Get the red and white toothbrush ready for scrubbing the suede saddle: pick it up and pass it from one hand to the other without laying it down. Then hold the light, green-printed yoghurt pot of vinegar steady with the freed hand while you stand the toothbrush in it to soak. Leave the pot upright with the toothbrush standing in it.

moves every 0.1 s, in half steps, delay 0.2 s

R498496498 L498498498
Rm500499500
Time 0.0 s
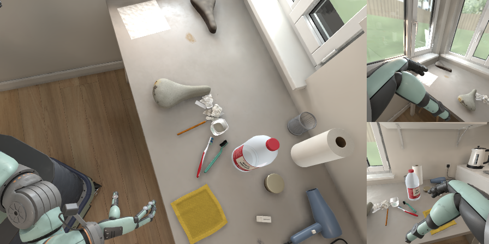C568 R493661255524567571597490477080t513490603i518589604m503590605e458694184 L398631358581558488481507402080t513510603i518411604m503411605e297638370

Ri498500500m500484499
Ri496500500m500463488
Ri496500500m501453468
Ri497500500m502465463
hold
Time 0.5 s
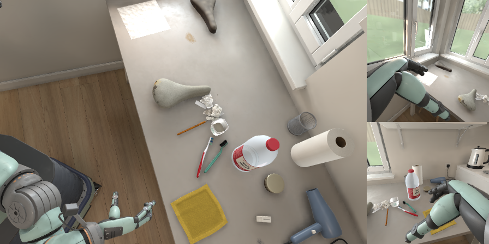C568 R493661255524567571597490477073t513490603i515589604m503562599e458694184 L398632358581558488481507402080t513510603i518411604m503411605e297638370

hold
Rm500498494
Rm500500496
Lm500501500
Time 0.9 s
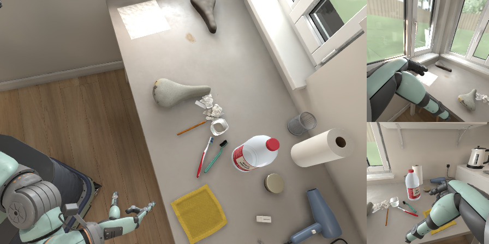C568 R493661255524567571597490477060t513490603i513589604m505536566e458694184 L398632358581558488481507402080t513510603i518411604m503411605e297638370

Li498500500m500516499
Rm500500499 Li496500500m500537488
Li496500500m501547468
Li497500500m502535463
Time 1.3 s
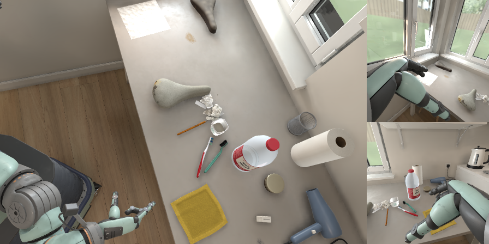C568 R493661255524567571597490477061t513489603i513589604m505537563e458694184 L398632358581558488481507402080t513510603i517411604m503421605e297638370

hold
hold
Lm500501494
Lm500500496
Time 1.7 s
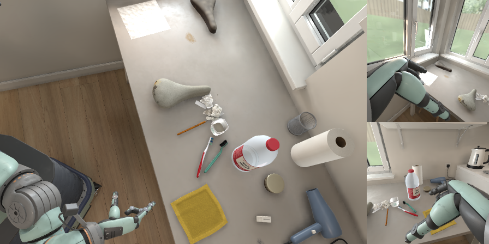C568 R493661255524567571597490477060t513489603i513589604m505536562e458694184 L398632358581558488481507402060t513510603i513411604m505463568e297638370

R500498500498498496500t500506501i500495501 L502498498t500494501i500505501m500500497
R506498502493494492500t500511501i500489501 L510502497500502498500t500489501i500511501
R514500503493488486500t500512501i500487501 L524510498500504498500t500488501i500513501
R524504504493482480500t500513500i500487500 L538518499502506498500t500488500i500513500
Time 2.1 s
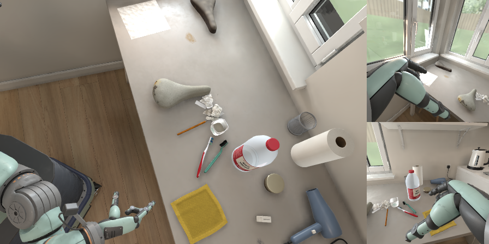C568 R493661255524567570597488478055t513493604i513585605m505536562e459694184 L398632358581558488481507402055t513507604i513415605m505464563e297638370

R532506506492478476500t500512500i500487500 L552524499502508496500t500488500i500513500
R539508507490476475500t500512500i500488500e554568563 L562526496500510496500t500488500i500512500
R541510509490476475500t500512500i500489500e553570571 L566528496500510496500t500496500i500504500
R539512511490474475500t500505500i500496500e545564575 L566530496502510494500t500491499i500508499m500500499
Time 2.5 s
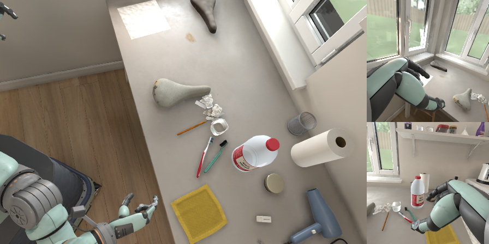C568 R500663256524568570596472494031t513508605i513568605m505536562e466704191 L408636358581556484476508403032t513492605i513432605m505464563e304640374

R537512510490474473500t501515497i501486497m500500498e539558578 L564530496502512494500t499500500i500502500
R535512510490476473500t500501500i500498500m500501500e533552578 L564530496500512494500t500497500i500503500
R533514510490476473500t500501500i500498500m500500501e527546576 L564530498500510494500
R533516510490474473500t501510498i501490498m500500499e523538575 L564528498502510494500t501485497i501514497m500500499
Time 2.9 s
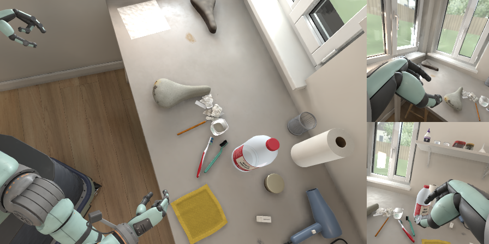C568 R509666259524568569588454515012t513521604i514556604m505536561e476718207 L424644357581554477468509406022t513486604i513438605m505464562e316643378

R531518510490474473500t499499500i499502500m500500501e521532573 L564530496502510494500t500498500i500501500m500500501
R531516512492474474500t499497501i499505501 L566530496502510494500t500494499i500505499m500500501
R529516512492474474500m500500501 L566530498500510494500t499504501i499494501
R529520510490476473500 L564530498500510494500t500503501
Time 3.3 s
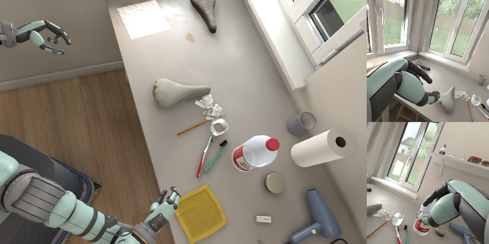C568 R517671261524568569572439535009t513523603i513554604m505537562e482727224 L439651356581551471461511409012t513479604i513444604m505464562e329649381

R527520510490476473500t500499500 L564528496502510494500
R525520510490476473500e511506549 L564528496502510496500
R525522512490474473500e511504547 L564528498500510496500
R525524512490474473500e511502537 L564530498500510494500
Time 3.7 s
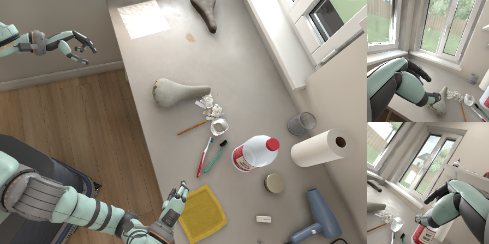C568 R524676264524568570550430551016t512519605i513559605m505537562e484730235 L454658356580548465454513412017t513482605i513440605m505464562e342656382

R525524512490476475500e508500530 L564530498502510494500
R525524512490476475500e508496526 L564528498502510494500
R523526513490474473500e505496512 L564526498502510494500
R521528513490474473500e502498500 L566530498500510494500
